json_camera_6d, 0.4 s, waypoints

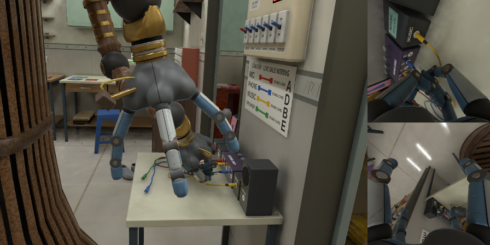R -16 64 524, 21 94 28, -10 -27 96, 195, tips 0 -110 179, 109 0 179, 0 109 179, -109 0 179. L 87 183 966, 44 72 53, -8 62 -78, 2, tips 0 -2 164, -26 0 110, 0 -24 167, 15 0 140. Base. Camera 1248, 4 -96 -26
{"right": {"position": [-0.016, 0.064, 0.524], "rotation": [-0.973, 0.227, -0.034, -0.096, -0.268, 0.959], "gripper": 0.195, "thumb": [0.000, -0.110, 0.179], "index": [0.109, 0.000, 0.179], "middle": [0.000, 0.109, 0.179], "ring": [-0.109, 0.000, 0.179]}, "left": {"position": [0.087, 0.183, 0.966], "rotation": [0.893, -0.304, -0.331, -0.078, 0.621, -0.780], "gripper": 0.002, "thumb": [0.000, -0.002, 0.164], "index": [-0.026, 0.000, 0.110], "middle": [0.000, -0.024, 0.167], "ring": [0.015, 0.000, 0.140]}, "base": [0.000, 0.000, 0.000]}

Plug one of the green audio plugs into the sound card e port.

{"right": {"position": [-0.016, 0.065, 0.523], "rotation": [-0.973, 0.228, -0.033, -0.096, -0.269, 0.958], "gripper": 0.195, "thumb": [0.000, -0.110, 0.179], "index": [0.109, 0.000, 0.179], "middle": [0.000, 0.109, 0.179], "ring": [-0.109, 0.000, 0.179]}, "left": {"position": [0.113, 0.187, 0.962], "rotation": [0.929, -0.324, -0.176, 0.090, 0.662, -0.744], "gripper": 0.000, "thumb": [0.000, -0.016, 0.150], "index": [-0.025, 0.000, 0.113], "middle": [-0.001, -0.004, 0.153], "ring": [0.021, 0.000, 0.128]}, "base": [0.000, 0.000, 0.000]}
